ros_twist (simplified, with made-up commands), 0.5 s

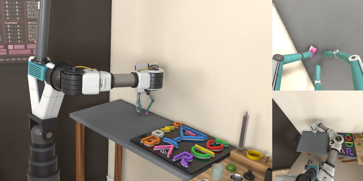R 687 -38 22, 20 8 -98, -65 76 -7, 37, tips 0 -24 199, 21 13 200, -22 13 199. Base. Camera -766 -1399 833, 67 66 -32, 71 -70 5

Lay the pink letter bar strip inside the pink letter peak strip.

twist: {linear: {x: -0.070, y: -0.054, z: 0.001}, angular: {x: 0.00, y: 0.00, z: 0.00}}
gripper: {position: 0.037}
thumb: {thumb_x: 0.000, thumb_y: 0.000, thumb_z: 0.000}
index: {index_x: 0.000, index_y: 0.000, index_z: 0.000}
middle: {middle_x: 0.000, middle_y: 0.000, middle_z: 0.000}
cmd_vel: {linear: {x: 0.000, y: 0.000}, angular: {z: 0.000}}
